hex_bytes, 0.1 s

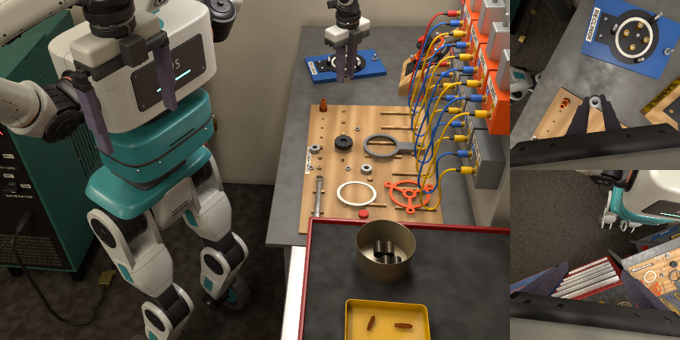R -222 504 698, 0 100 0, 63 0 77, 128. L 210 870 1385, 0 100 -1, 83 0 56, 26. Base. Camera 954, -5 66 75, 100 7 0

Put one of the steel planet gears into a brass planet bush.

8008008008008008000008EB8C880380B7F4894E28800800800
